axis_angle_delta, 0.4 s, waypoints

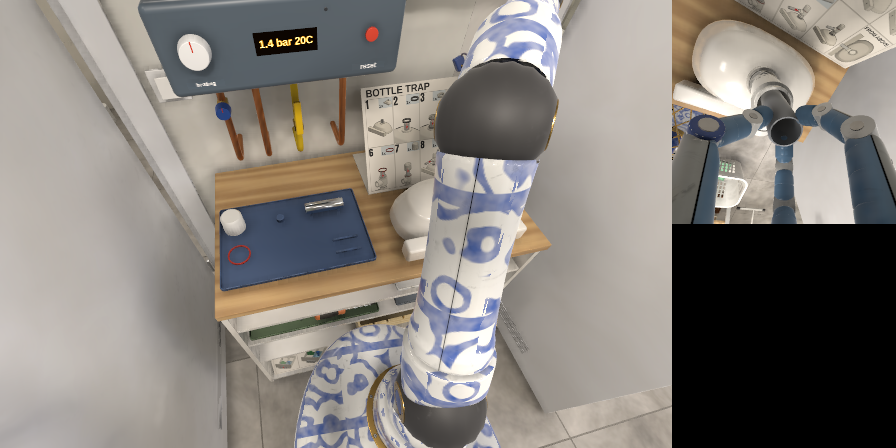R 544 -252 297, 20 -14 -97, 3 -99 15, 26, tips 0 -20 146, 18 10 146, -19 11 146. Base. Camera 14 140 714, 60 -9 -80, -14 -99 0

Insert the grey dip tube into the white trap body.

position: 0.0 0.0 -3.8; rotation: -0.65 -0.75 0.12 0.1; gripper: 1.1; thumb: 0.0 1.5 -0.7; index: -1.9 -1.0 -1.0; middle: 1.9 -1.1 -1.0
base: 0.0 0.0 0.0
